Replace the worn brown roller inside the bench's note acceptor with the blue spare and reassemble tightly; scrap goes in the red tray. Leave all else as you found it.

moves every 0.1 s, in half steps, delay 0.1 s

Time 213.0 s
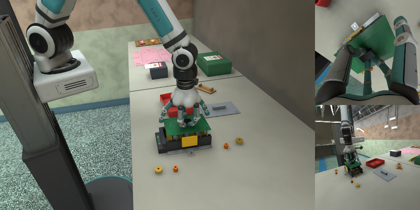C531 R514613403500600503513503401019t500482646i591470645m510514646r490514645l411471645e456468417

R498508499
R497508501t500521487m495484491r504483491
R497506501
R497506501
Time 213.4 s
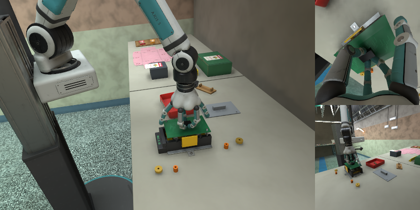C531 R514615403500600503513503401019t500482646i591470645m510514646r490514645l411471645e458469417

R498508499
R498510499
R497508501
R497506501
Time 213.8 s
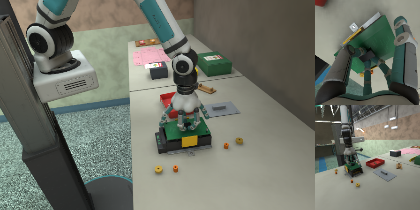C531 R514618403500600503513503401019t500482646i591470645m510514646r490514645l411471645e459470416

R497508501
R498508499
R498508499m496484491r504483491
R497506501
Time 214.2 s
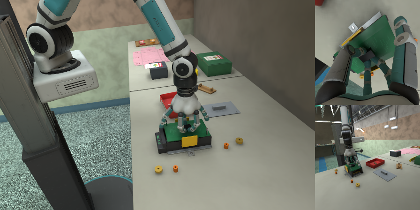C531 R514620403500600503513503401019t500482646i591470645m510514646r490514645l411471645e460472416

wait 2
Rt500516491m496489494r505489494
Rt500506497m499496498r501495498
Rt500499500m501500500r499500500
Rr499500500
Rm501500500r499500500
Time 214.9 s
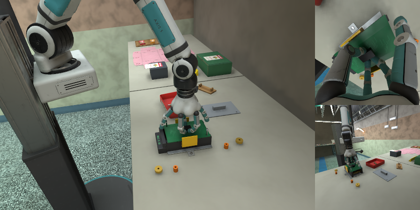C531 R514621403500600503513503401021t500481647i591470645m510515646r490515646l411471645e461472416

Rt500500499m501501500r499501500
Rt500497500i503499499m502503500r497503500l497499499
Rt500496500m503504500r496504500
Rt500496500
Rt500498500i506498496m502502500r498502500l493498496
